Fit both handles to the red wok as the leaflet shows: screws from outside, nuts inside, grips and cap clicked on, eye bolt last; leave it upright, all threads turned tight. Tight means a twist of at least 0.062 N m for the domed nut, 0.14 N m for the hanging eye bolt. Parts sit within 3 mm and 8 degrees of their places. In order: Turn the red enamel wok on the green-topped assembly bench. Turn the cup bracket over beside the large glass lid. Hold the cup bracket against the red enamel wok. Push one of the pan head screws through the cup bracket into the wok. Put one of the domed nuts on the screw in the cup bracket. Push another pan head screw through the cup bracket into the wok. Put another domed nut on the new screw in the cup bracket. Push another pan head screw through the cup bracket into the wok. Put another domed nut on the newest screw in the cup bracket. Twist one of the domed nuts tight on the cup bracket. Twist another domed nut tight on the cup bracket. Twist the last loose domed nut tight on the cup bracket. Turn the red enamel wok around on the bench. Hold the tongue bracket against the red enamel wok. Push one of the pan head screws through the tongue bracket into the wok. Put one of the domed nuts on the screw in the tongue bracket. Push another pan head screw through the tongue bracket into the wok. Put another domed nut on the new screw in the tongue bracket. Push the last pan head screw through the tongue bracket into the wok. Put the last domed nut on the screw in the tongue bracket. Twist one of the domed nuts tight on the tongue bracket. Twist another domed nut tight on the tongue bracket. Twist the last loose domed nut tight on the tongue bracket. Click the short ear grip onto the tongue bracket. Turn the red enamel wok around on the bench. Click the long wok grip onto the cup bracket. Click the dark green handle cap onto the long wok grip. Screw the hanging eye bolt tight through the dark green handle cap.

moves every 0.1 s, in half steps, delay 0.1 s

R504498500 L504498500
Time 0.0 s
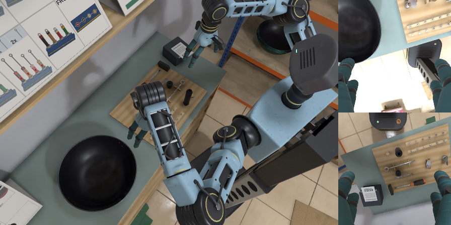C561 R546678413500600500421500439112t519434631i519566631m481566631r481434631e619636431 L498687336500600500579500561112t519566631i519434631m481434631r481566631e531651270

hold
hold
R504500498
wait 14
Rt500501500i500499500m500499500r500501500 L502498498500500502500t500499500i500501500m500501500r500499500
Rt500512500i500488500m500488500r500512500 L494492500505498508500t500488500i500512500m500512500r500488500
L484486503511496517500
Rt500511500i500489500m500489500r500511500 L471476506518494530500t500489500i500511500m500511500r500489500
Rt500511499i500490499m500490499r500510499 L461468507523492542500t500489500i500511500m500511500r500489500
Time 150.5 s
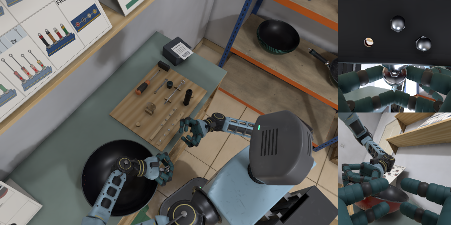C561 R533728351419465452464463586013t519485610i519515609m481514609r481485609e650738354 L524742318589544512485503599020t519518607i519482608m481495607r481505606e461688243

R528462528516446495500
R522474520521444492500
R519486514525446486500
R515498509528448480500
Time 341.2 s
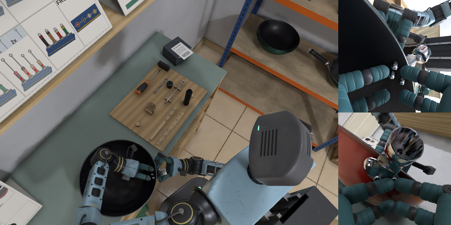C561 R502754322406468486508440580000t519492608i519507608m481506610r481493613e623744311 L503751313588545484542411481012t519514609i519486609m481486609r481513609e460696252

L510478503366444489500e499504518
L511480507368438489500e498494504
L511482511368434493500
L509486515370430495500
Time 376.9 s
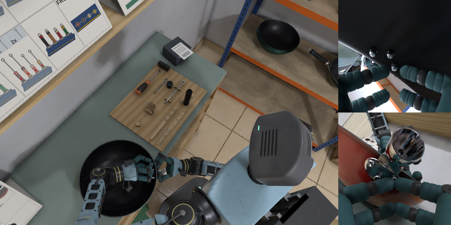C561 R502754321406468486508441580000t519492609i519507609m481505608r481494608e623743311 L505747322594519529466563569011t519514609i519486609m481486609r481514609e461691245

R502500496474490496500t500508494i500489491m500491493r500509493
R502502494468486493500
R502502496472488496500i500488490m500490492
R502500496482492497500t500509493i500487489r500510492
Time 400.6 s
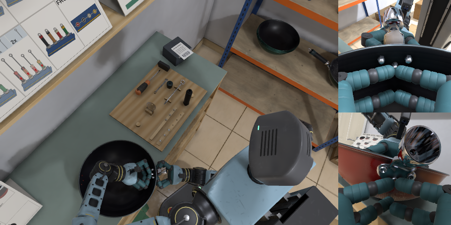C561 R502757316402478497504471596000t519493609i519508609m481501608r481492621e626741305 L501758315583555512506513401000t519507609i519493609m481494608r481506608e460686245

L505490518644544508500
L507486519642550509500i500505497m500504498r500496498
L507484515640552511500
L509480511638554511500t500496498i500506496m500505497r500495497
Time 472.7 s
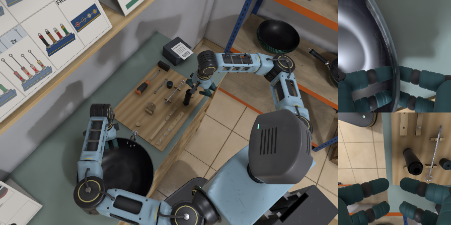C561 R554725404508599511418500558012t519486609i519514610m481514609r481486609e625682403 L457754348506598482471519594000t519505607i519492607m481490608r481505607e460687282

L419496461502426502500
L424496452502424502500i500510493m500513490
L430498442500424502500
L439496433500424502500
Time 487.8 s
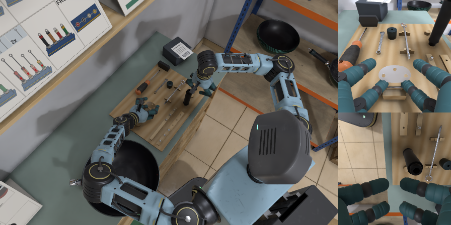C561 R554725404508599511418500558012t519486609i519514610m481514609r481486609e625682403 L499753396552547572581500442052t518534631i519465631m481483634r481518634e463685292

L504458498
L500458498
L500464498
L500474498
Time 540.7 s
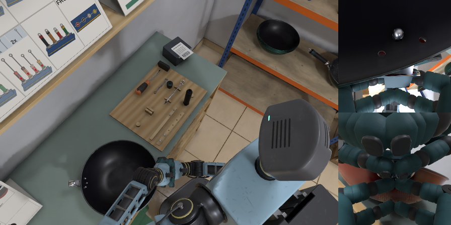C561 R504757319406469485495469595000t519493609i519508610m481506610r481494612e619732316 L523752317548582532495466594000t519510606i519494605m481495609r481505610e464679236

Lm500510493
Lt500502500i500497501m500504495r500497495
Lt500509502i500489504m500492499r500509499
L502498500t500513503i500484505m500483500r500517500
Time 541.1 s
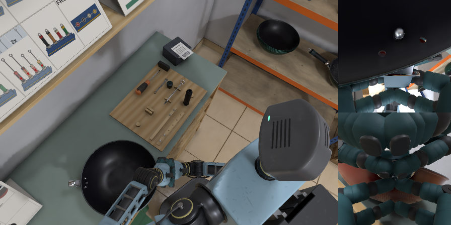C561 R504757319406469485495469595000t519493609i519508610m481506610r481494612e619732316 L523752317547582532495466594001t519510606i519493605m481494609r481506609e464679236

Lt500512502i500486503r500516500
hold
Lm500494500
Li500498500r500502500
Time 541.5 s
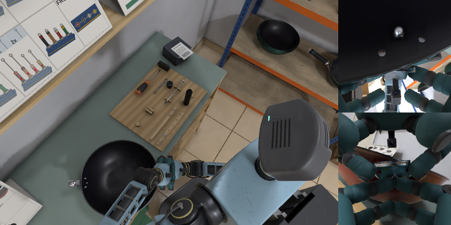C561 R504757319406469485495469595000t519493609i519508610m481506610r481494612e619732316 L523752317547582532495466594027t519523609i519479609m481480609r481521609e464679236

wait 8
L502498498
L502496498
hold
L504496498
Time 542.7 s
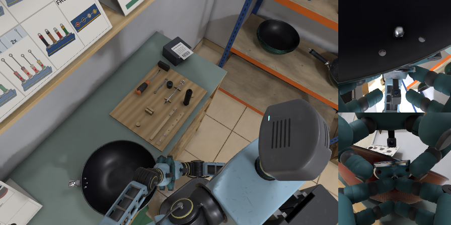C561 R504757319406469485495469595000t519493609i519508610m481506610r481494612e619732316 L523752317547582532495466594030t519524609i519477609m481477609r481523609e464679236

hold
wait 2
L504496498
L504494498
hold
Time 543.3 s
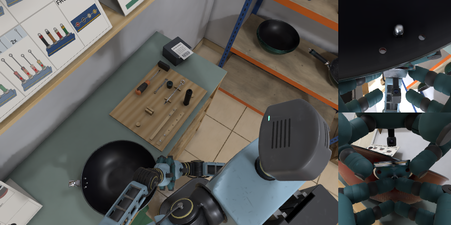C561 R504757319406469485495469595000t519493609i519508610m481506610r481494612e619732316 L523751317547582532495466594030t519524609i519477609m481477609r481523609e464679236

hold
hold
hold
Lt500495500i500505500m500505500r500495500
hold
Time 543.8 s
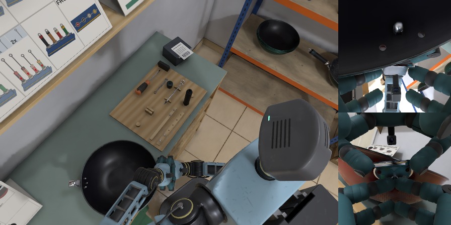C561 R504757319406469485495469595000t519493609i519508610m481506610r481494612e619732316 L523751317547582532495466594030t519524609i519477609m481477609r481523609e464679235

Lt500495500i500505500m500505500r500495500
Lt500501500i500499500m500505500r500495500
Lt500501500i500499500m500505500r500495500
Lm500505500
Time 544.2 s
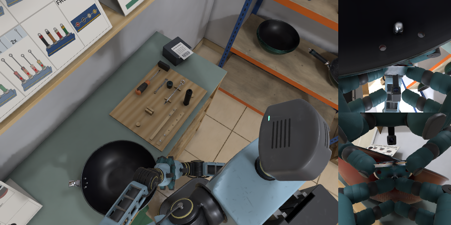C561 R504757319406469485495469595000t519493609i519508610m481506610r481494612e619732316 L523751317547582532495466594024t519520609i519480610m481483609r481516609e464679235

Lm500505500r500495500
Lm500505500r500495500
Lm500505500r500495500
Lm500505500r500495500
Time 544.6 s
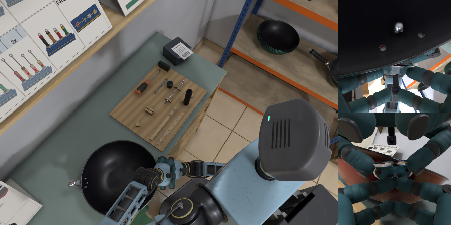C561 R504757319406469485495469595000t519493609i519508610m481506610r481494612e619732316 L523751317547582532495466594025t519521609i519479609m481488609r481512609e464679235

Lm500505500r500495500
Lm500505500r500495500
Lt500497499i500505498m500503498r500498498
Lt500492496i500511494m500508493r500493494
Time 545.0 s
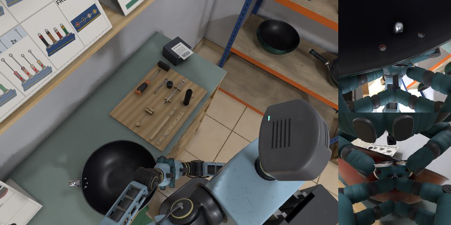C561 R504757319406469485495469595000t519493609i519508610m481506610r481494612e619732316 L523751317547582532495466594025t519521609i519479609m481493610r481507609e464679235

Lt500489493i500517489m500513488r500488488
Lt500489493i500516489m500513488r500487489
Li500516489
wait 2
Rt500502499i500497498m500499499r500501500 L502498500498498498500
Rt500499500i500500501m500499500r500499500 L502498502494496496500e495494512
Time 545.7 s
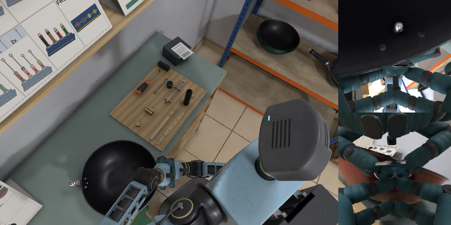C561 R504757319406469485495469595000t519493609i519508610m481506610r481494612e619732316 L523751317547582532495466594020t519518608i519482608m481495607r481505607e464679235

Rt500498500i500502500m500502500r500498500 L502496504489494493500
Rt500495500i500505500m500505500r500496499 L501494508485494493500
R506500500t500492500i500508499m500509499r500490498 L501494508481492490500
R512502501t500495500i500505500m500507499r500492498 L501494508479492490500
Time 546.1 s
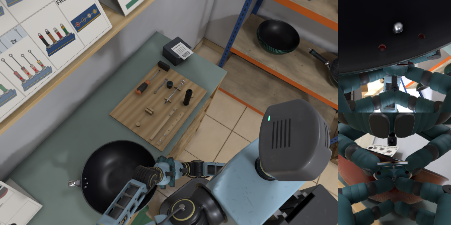C561 R504757319406469485495469595003t519491609i519509610m481508611r481492613e619732316 L523750317549582530492471595019t519518608i519482608m481495607r481505607e463678237

R522506504i500503500r500495498 L501494508479490490500
R534506505i500501500r500499498 L501494508479490490500
R552502504500496502500e544500508 L501494508479490492500
R568494502500492504500r500501499e559500513 L501492510479492492500
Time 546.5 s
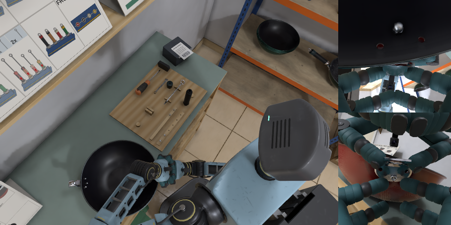C561 R506758319406469485495469595013t519486609i519514609m481515610r481484611e621732316 L523750318552582523486481597019t519518608i519482608m481495607r481505607e462680241

R589484489502480506500 L501494510479492492500
R602476476501466510500 L501494508479492492500
R611470465501454512500 L502496506480492494500
R611466463501446514500 L502494504484494497500
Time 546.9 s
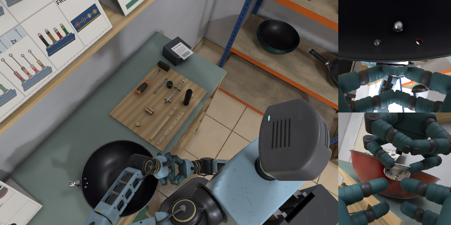C561 R517757319408468479490468594013t519486609i519515609m481515610r481485610e632732319 L523749319555582516481494598019t519518608i519482608m481495607r481505607e461682245

R592470473503442510500 L502496504
R571478492505438506500
R543484512510438501500e495504608
R526490524514436497500e475504616
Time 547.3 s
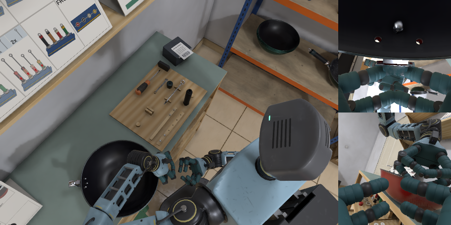C561 R534751313421463451462466586013t519486609i519515609m481515610r481485609e642731329 L522748320557582511478502597019t519518608i519482608m481495607r481505607e461682247

R513492533517438491500e463498615
R507494539521440486500
R503496542526444480500
R501496542530448476500
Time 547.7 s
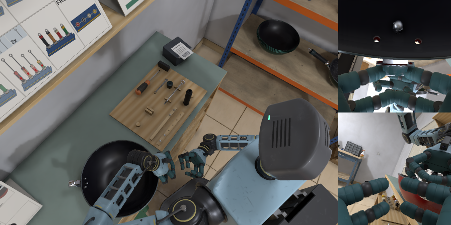C561 R538750316439469427438462569013t519486609i519515609m481515610r481485609e638731347 L522748320557582511478502597019t519518608i519482608m481495607r481505607e461682247

R499496542532452473500
R496496544535456469500
R494496544539460467500
R490496545541464465500
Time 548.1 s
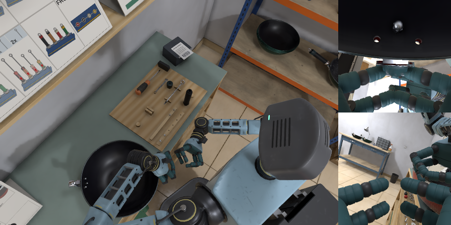C561 R538750322459489409417463542013t519486609i519515609m481515610r481485609e630728362 L522748320557582511478502597019t519518608i519482608m481495607r481505607e461682247

R490496543545470464500
R490496543547476462500
R490496543549482462500
R488496545551486462500
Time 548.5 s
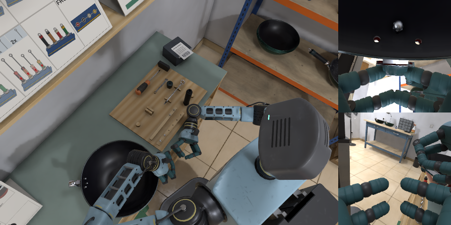C561 R537750330481520404404476514013t519486609i519515609m481515610r481485609e621722373 L522748320557582511478502597019t519518608i519482608m481495607r481505607e461682247

R486496545553490462500
R486496543555496462500e452448550
R486498543557500464500
R486498543559506467500
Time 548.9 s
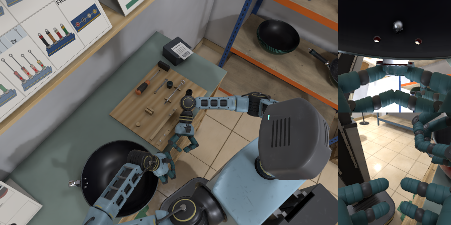C561 R535751337494549413400495504013t519486609i519515609m481515610r481485609e614715382 L522748320557582511478502597019t519518608i519482608m481495607r481505607e461682247

R484498543559510469500
R484498543561514471500
R482500543560518473500
R482500543562520475500
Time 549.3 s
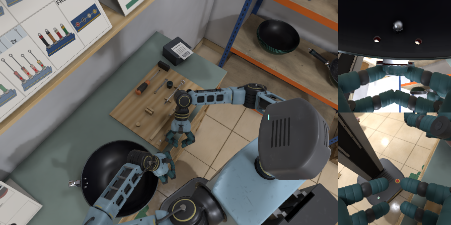C561 R532751345503575433401511509013t519486609i519515609m481515610r481485609e607708387 L522748320557582511478502597019t519518608i519482608m481495607r481505607e461682247

R482502545562524479500
R480502545562526483500
R476504548563530485500
R470504550563532489500
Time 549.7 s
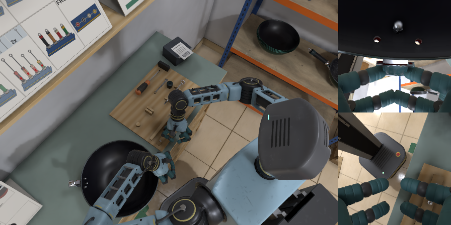C561 R529752352507590458405518524013t519486609i519515609m481515610r481485609e600702389 L522748320557582511478502597019t519518608i519482608m481495607r481505607e461682247

R466506553563534493500
R463508555560534497500
R468508550554530498500
R475506538542524501500
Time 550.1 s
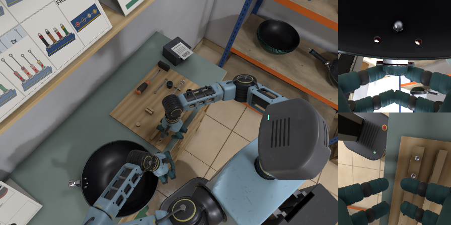C561 R523754362508599493413511548013t519486609i519515609m481515610r481485609e592697388 L522748320557582511478502597019t519518608i519482608m481495607r481505607e461682247

R486504523528514502500
R495502512514508501500
hold
hold
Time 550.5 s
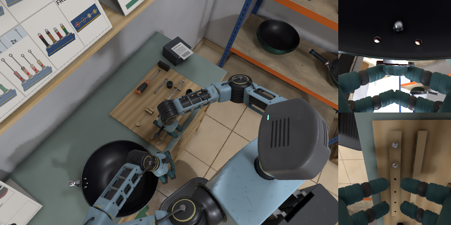C561 R520755367508599511419500558013t519486609i519515609m481515610r481485609e588695387 L522748320557582511478502597019t519518608i519482608m481495607r481505607e461682247

hold
R502498498
Le502510498
Re498504504 Le500514496
Re497510508 L502498498e500520494
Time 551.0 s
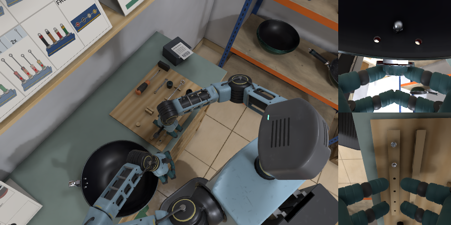C561 R520755367509599512419500559013t519486609i519515609m481515610r481485609e587695387 L522748320557582511478502597019t519518608i519482608m481495607r481505607e461682247

Re497518508 Le498524494
R504498500e497524508 Le498528494
Re497528508 Le498530496
Re498528506 Le498530496
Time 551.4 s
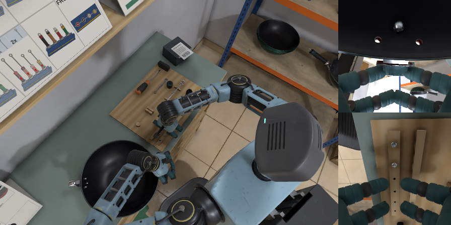C561 R520755367508599512419500559013t519486609i519515609m481515610r481485609e587698388 L522748320556582511478502597019t519518608i519482608m481495607r481505607e461686246

Re496526504 Le498528498
R502500500e496520504 L504500500500500498500e498522498
Le500518500
hold
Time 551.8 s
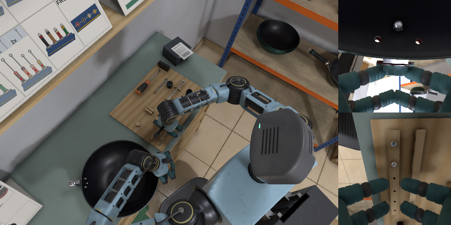C561 R520755368508599512419500558013t519486609i519515609m481515610r481485609e587702389 L522748320557582511478502597019t519518608i519482608m481495607r481505607e461690245

hold
hold
hold
L502500498502500500500
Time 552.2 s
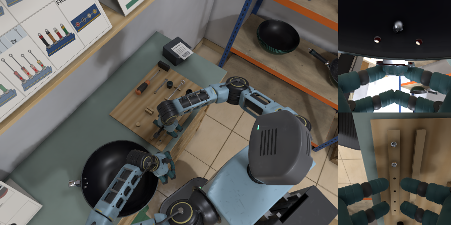C561 R520755368509599512419500558013t519486609i519515609m481515610r481485609e587703389 L522748320557581511478502597019t519518608i519482608m481495607r481505607e461692245

L502502498506502502500
hold
L502500498
hold
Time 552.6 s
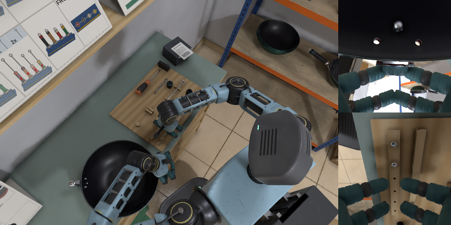C561 R520755368509599512419500558013t519486609i519515609m481515610r481485609e587703389 L522748320557581512478500598019t519518608i519482608m481495607r481505607e461691244

hold
hold
R502508498
R502518498
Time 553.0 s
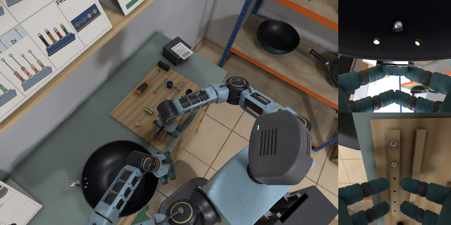C561 R520755368509599512419500558013t519486609i519515609m481515610r481485609e587703389 L522748320557582513479500598019t519518608i519482608m481495607r481505607e461691244

R502536498
R504546498500498502500
R504550498
R504544500
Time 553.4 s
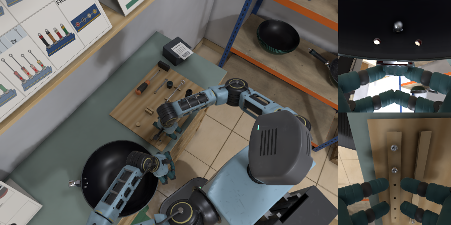C561 R520760367508599512419500558013t519486609i519515609m481515610r481485609e587705388 L522748320557582513479500598019t519518608i519482608m481495607r481505607e461691244

R504534500
R502520498
R502510498
hold
